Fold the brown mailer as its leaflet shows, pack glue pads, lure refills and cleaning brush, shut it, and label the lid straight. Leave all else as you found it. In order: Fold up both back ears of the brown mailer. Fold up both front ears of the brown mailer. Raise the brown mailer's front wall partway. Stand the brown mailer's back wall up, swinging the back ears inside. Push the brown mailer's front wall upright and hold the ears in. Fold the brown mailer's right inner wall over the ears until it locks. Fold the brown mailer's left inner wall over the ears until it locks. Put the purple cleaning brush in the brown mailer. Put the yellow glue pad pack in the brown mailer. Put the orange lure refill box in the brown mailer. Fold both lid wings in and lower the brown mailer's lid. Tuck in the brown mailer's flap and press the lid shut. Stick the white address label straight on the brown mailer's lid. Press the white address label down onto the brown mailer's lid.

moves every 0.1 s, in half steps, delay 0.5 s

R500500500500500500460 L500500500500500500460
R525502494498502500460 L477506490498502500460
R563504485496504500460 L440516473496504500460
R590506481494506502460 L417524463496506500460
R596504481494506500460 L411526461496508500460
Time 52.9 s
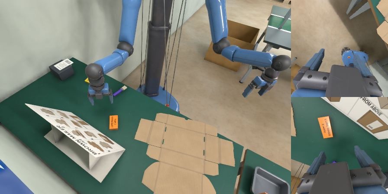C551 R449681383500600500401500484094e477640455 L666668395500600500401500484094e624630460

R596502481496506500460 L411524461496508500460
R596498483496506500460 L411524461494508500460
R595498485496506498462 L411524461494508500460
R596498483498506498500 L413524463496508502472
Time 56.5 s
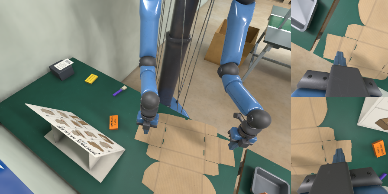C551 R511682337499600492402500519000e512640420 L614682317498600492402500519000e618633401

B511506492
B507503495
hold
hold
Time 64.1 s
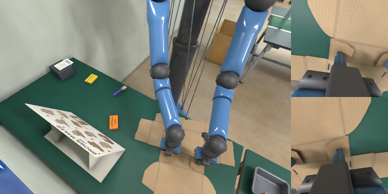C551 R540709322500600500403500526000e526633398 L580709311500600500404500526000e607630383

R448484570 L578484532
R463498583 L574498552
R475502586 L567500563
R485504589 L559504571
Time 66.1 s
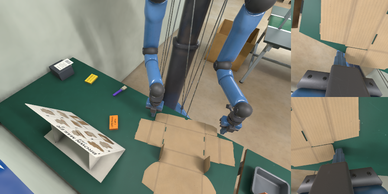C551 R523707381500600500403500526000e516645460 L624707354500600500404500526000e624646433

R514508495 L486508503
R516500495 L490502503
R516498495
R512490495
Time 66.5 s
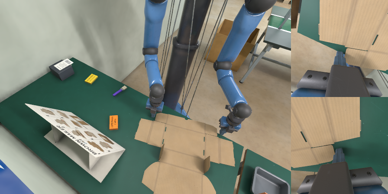C551 R524710381500600500403500526000e516645460 L624710354500600500404500526000e624646433

R508478495
R510468495
R514462495
R521460494
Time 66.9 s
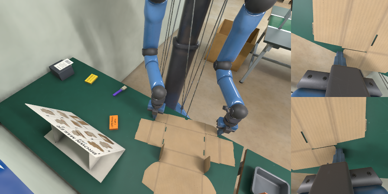C551 R526711380499600500403499526000e515645459 L622711354501600500403501526000e625646434

R527462492
R533466489
R539472487
R547488486
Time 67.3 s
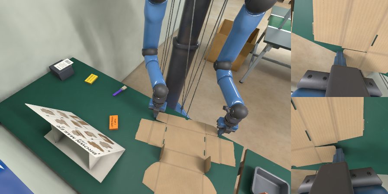C551 R527706380499600501403499526000e515645458 L622711354501600500403501526000e625646434

R553506484
R555514484
R555520484
R549530486
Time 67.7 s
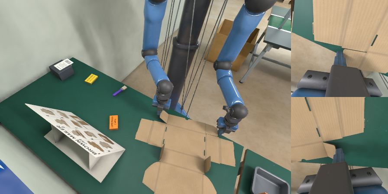C551 R532697379499600501403499526000e515645456 L622711354501600500403501526000e625646434

R543538489
R533538493
R520534496
R510528497
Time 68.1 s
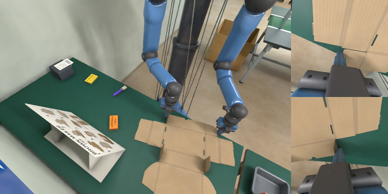C551 R545699375500600500403500526000e515646448 L622711354500600500404500526000e625646434

R504522498
R502514500 L494500502
L488498503
L488490503
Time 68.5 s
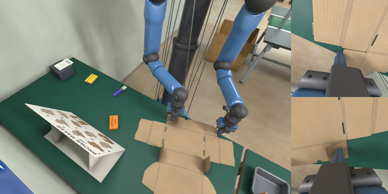C551 R552707373500600500403500526000e517646445 L622711354500600500404500526000e625646434

R502514500 L488480503
L486472505
L482466505
L477464506
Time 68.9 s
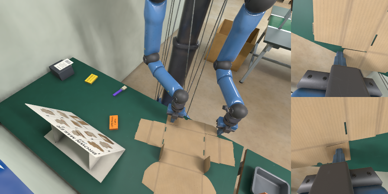C551 R553709373500600500403500526000e517646444 L621710354501600500403501526000e625646434

L471464508
L465468509
L459476511
L453492512
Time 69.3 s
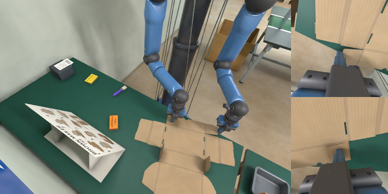C551 R553709373500600500403500526000e517646444 L621705355501600500403501526000e625646434

L447508514
L445516514
L445522514
L451532512
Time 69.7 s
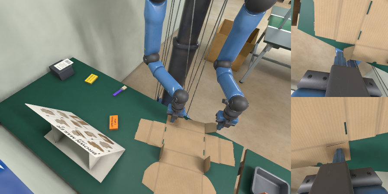C551 R553709373500600500403500526000e517646444 L615697356501600500403501526000e625646435

L457540509
L469538506
L480534504
L490528501
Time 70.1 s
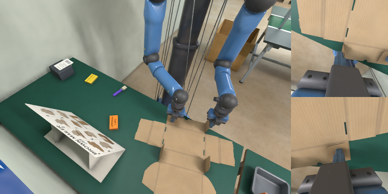C551 R553709373500600500403500526000e517646444 L603699359501600500403501526000e626646435

L496524500
L500514498
L500514498
hold
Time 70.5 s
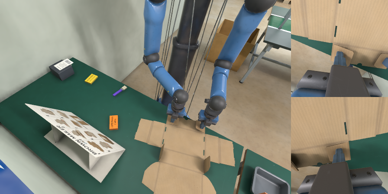C551 R553709373500600500403500526000e517646444 L595706362500600500403500526000e626646435

R500508500 L502508498
R490484503 L512484495
R473456508 L529454490
R451442512 L551440486
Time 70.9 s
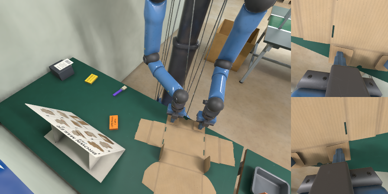C551 R553709373500600500403500526000e517646444 L594709362500600500404500526000e626646435

R435448513 L566448481
R435466485 L566466473
R448484448 L559484462
R470496421 L554494454
R491506413 L552498450
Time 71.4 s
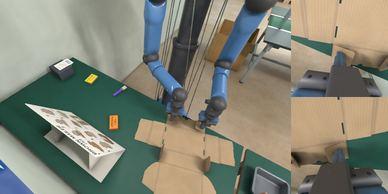C551 R551705373500600500403500526000e516646446 L597704361500600500404500526000e626646435

R513512415 L550500448
R530518424 L548500450
R545524435 L544502449
R556528446 L542504447
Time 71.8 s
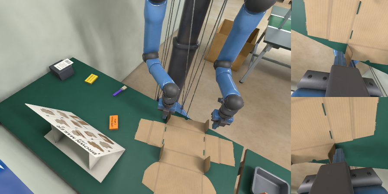C551 R538697370501600500403501526000e517646446 L611696355499600500404499526000e625646433

R566532457 L540508445
R567534467 L537514443
R544534481 L535518443
R514530495 L532524446
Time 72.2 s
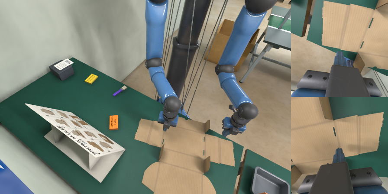C551 R540699351500600501403500526000e521645429 L622696344500600501404499526000e624646423

R500526502 L528534456
R498520502 L519542467
R498520504 L510530481
hold
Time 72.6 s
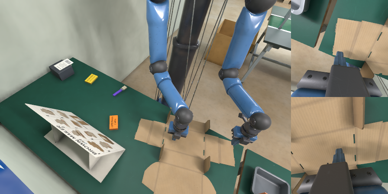C551 R553706342500600501403500526000e527642416 L631698332500600501404499526000e626644411

R498520504
hold
hold
hold
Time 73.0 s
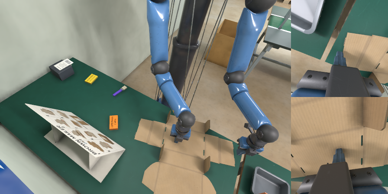C551 R555710341500600500403500526000e528641415 L637705322500600501404500526000e628641401

L500502496
L500504494
hold
hold
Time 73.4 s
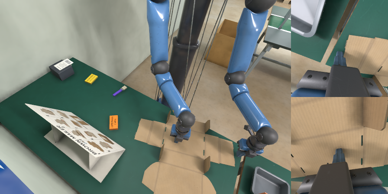C551 R555710341500600500403500526000e528641415 L637707321500600500404500526000e628641400

hold
L498516498
L496528500
L492522501
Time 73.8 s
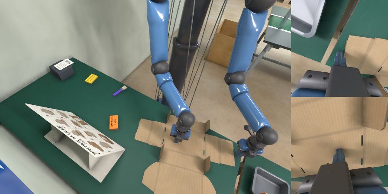C551 R555710341500600500403500526000e528641415 L637707321500600500404500526000e628640400

L486508501
L484502501
L488500501
L490494501
L490484501
